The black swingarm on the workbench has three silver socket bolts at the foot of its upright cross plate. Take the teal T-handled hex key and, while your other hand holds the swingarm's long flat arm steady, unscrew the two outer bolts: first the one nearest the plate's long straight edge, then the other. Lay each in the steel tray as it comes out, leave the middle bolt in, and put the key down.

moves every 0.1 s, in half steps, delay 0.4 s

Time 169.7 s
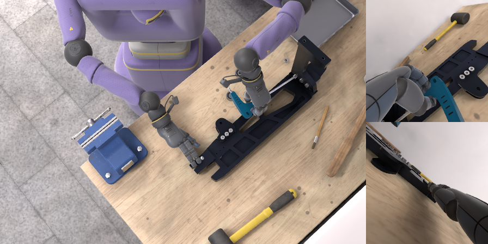C570 R476921374523591466549459423026t551588563i526630585m507630585e394881449 L532891399486598514440481578011t517475605i526448606m507448606e571860471

Ri498487512m498487512 L496510506486500485500
Ri498487512m498487512 L494512507472498474500
Ri498487512m498487512 L498510505455492462500
Ri498487512m498487512 L502506504443488454500
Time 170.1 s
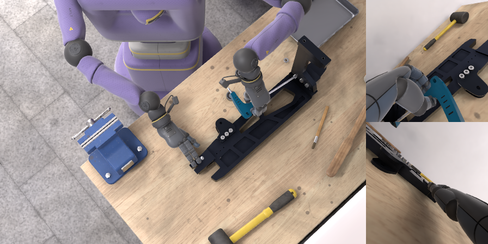C570 R476921374523591465549459423026t551588563i526630585m507630585e394881449 L532892399489599511440484579011t517475605i526448606m507448606e571860471

Ri498487512m498487512 L501506502437490452500
Ri498487513m498487513 L499506503437492450500
Ri498486513m498487513 L499508503440492453500e484522476
Ri498486513m498487513 L497506504448494461500e481518474
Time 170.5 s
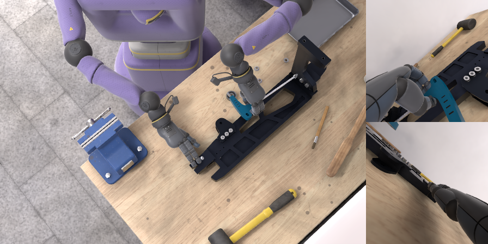C570 R476921374523591466549459423026t551588563i526630585m507630585e394881449 L532894399513598483437522575011t518475605i526448606m507448606e572863472

Ri498487513m498487513 L497504504461496470500
Ri498487513m498487513 L494502501478498482500
Ri498486513m498487513 L485500492498498496500t503464482
Ri498487513m498487513 L479496488516502510500
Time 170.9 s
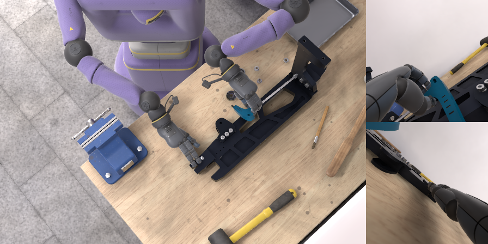C570 R476921374523591466549459423026t551588563i526630584m507630584e394882449 L533896398546569444450572549011t518475605i526448606m507449606e569867468

Ri498487513m498487513 L477492493531508523500
Ri498487513m498487513 L483486501543514535500
Ri498487513m498487512 L486482509554518543500
Ri498487512m498488512 L487480510559520549500
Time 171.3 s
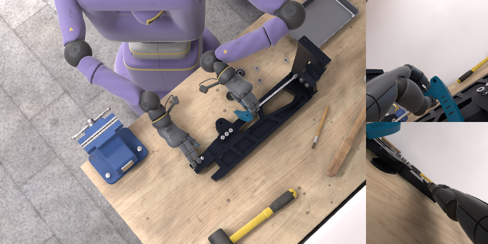C570 R476921374523591466549459423026t551588563i526630585m507630585e394882449 L531896397547568444451573548011t517475605i526449606m507448606e566869465

Ri498488512m498488512 L490478511562520552500e516470525
Ri498487512m498488512 L494476510563520554500
Ri498487512m498487512 L499474507551518547500
Ri498487512m498487512 L505480506537512536500
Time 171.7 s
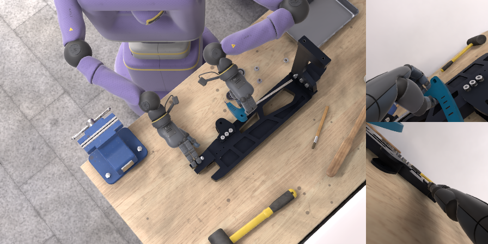C570 R476921374523591466549459423026t551588563i526630585m507630585e394882449 L527894399518594471442534575011t517475605i526449606m507448606e571864470

Ri498487512m498487512 L515476504516502525500
Ri498487512m498487512 L525468501500494522500
Ri498487512m498488512 L529466500490490520500
Ri498487512m498487512 L528468498488490517500
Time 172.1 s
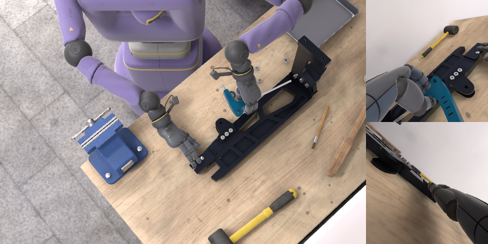C570 R476921374523591466549459423026t551588563i526630585m507630585e394882449 L527889401482598510450482585011t517475605i526449606m507448606e572861473

Ri498487513m498487512 L518478500492492511500
Ri498487513m498487513 L508490503
Ri498487513m498487513 L502496504
Ri498487513m498487512 L502496504
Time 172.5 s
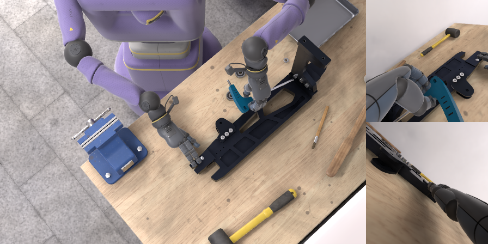C570 R476921374523591466549459423026t551588563i526630585m507630585e394882449 L532883401469595504448480583011t517475605i526449606m507448606e576861478

Ri498487513m498487512 L500494504
Ri498487513m498487512 L501490506
Ri498487513m498487512 L501488506
Ri498487512m498487512 L500490504
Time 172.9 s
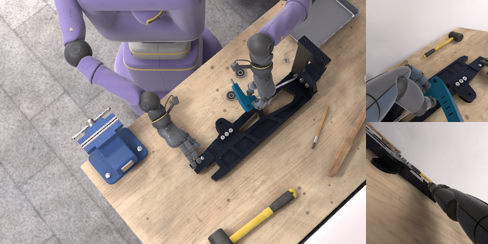C570 R476921374523591466549459423026t551588563i526630585m507630585e394882449 L533882401467594502447480582011t517475605i526449606m507448606e576861480

Ri498487512m498487512 L499496503502500499500
Ri498487512m498487512 L497502499505498496500
Ri498487512m498487512 L497512493507496492500
Ri498487513m498487513 L494524487511494486500
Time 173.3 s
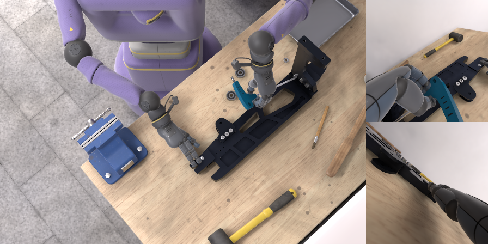C570 R476921374523591466549459423026t551588563i526630585m507630585e394882449 L533880402467594501447480582011t517475605i526448606m507448606e577861480

Ri498487513m498487513 L496532486514494482500
Ri498487513m498487513 L498534487514494482500
Ri498487513m498487513 L497532495510496484500
Ri498487513m498487513 L495528503508502485500
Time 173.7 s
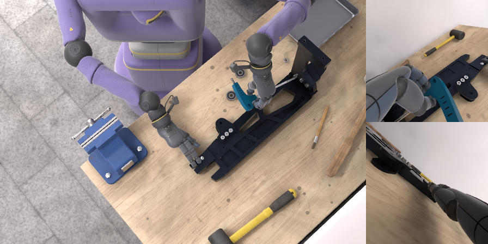C570 R476921374523591466549459423026t551588563i526630584m507630584e394882449 L533884400474596507443479579011t517475605i526448606m507448606e574860476

Ri498487513m498487513 L494520507506504488500
Ri498487512m498487512
Ri498488512m498488512
Ri498487512m498488512
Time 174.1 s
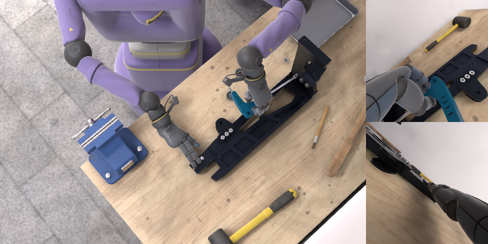C570 R476921374523591466549459423026t551588563i526630585m507630585e394882449 L532890399483598512440480577011t517475605i526449606m507449606e571861471

Ri498487512m498487512
Ri498487513m498487512 L501498502
Ri498487512m498487512 L497498499
Ri498487512m498487512 L489498496500502500500
Ri498487512m498487512 L482496495498504501500
Ri498487513m498487512 L474492501497510504500
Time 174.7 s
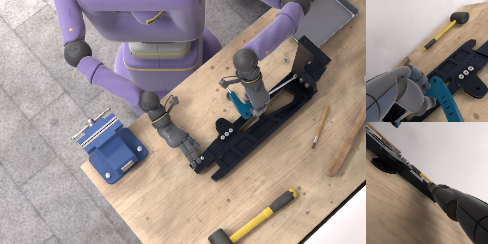C570 R476921374523591466549459423026t551588563i526630585m507630585e394882449 L532891399486598513440481578011t517475605i526449606m507449606e571861471

Ri498486513m498487513 L471490509496514506500e502492504
Ri498486513m498487513 L475490512496514506500e503492505
Ri498487513m498487513 L478490510496512506500e501498502
Ri498487513m498487513 L486494507
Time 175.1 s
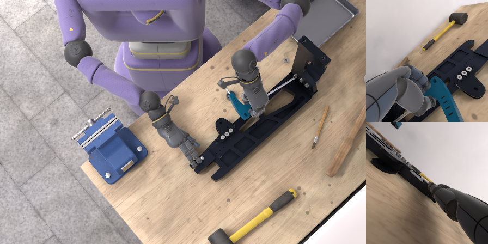C570 R476921374523591466549459423026t551588563i526629585m507629585e394882449 L529891398485598513443481580011t517475605i526449606m507449606e570861469

Ri498487513m498487512
Ri498487513m498487513 L498496501
Ri498487513m498487513
Ri498487513m498487513
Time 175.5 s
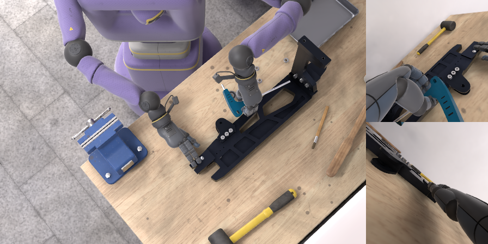C570 R476921374523591466549459423026t551588563i526630584m507630584e394882449 L524890400482598513451480585011t517475605i526449606m507449606e571860471

Ri498487513m498487513 L512486501496498506500
Ri498487513m498487512 L530470503492492515500
Ri498487512m498488512 L539462503488488521500
Ri498487512m498488512 L537464504488490521500
Ri498487512m498487512 L524476504493492512500
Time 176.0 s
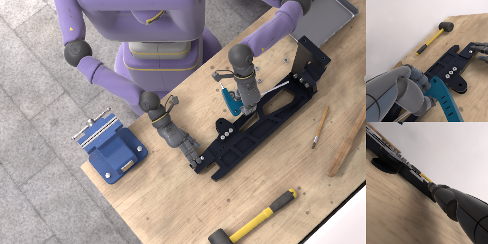C570 R476921374523591466549459423026t551588563i526630585m507630585e394882449 L526888400479597510450480584011t517475605i526449606m507449606e571860472

Ri498487512m498487512 L511488504
Ri498487512m498487512 L502496504
Ri498487512m498487512 L502496504
Ri498487513m498487512 L500494504
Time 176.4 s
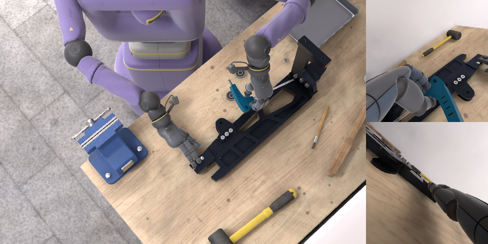C570 R476921374523591466549459423026t551588563i526630585m507630585e394882449 L532882401467594502447480582011t517475605i526449606m507449606e576861479

Ri498487513m498487513 L501490506
Ri498486513m498487513 L501488506
Ri498487513m498487513 L500488504
Ri498487513m498487513 L499494503
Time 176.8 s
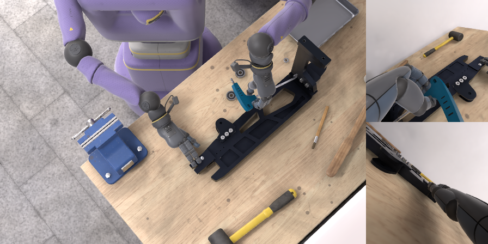C570 R476921374523591466549459423026t551588563i526630584m507630584e394882449 L533881401467594502447480582011t517475605i526449606m507448606e576861479

Ri498487513m498487513 L497502499503498496500t505463481i500525485m500515493
Ri498487513m498487513 L495514494506496490500
Ri498487513m498487512 L494526487513494485500
Ri498487512m498487512 L495532485515494484500
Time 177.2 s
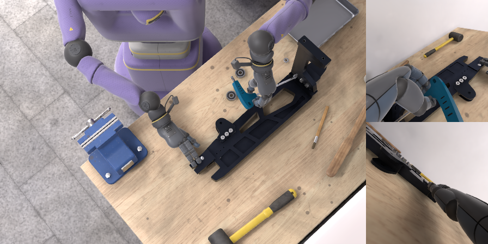C570 R476921374523591466549459423026t551588563i526630585m507630585e394882449 L533880402467594502447480582011t517475605i526449606m507448606e576861480

Ri498487512m498488512 L499532485514494482500
Ri498487512m498487512 L497530495510498484500
Ri498487512m498487512 L493528503506504484500
Ri498487512m498487512 L492518506504504489500
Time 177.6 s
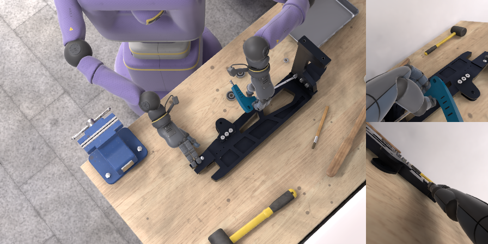C570 R476921374523591466549459423026t551588563i526630585m507630585e394882449 L533885400475597508442479578011t517475605i526448606m507448606e573860474

Ri498487513m498487512 L495506504502502495500
Ri498487513m498487513
Ri498486513m498487513
Ri498487513m498487513 L499498503
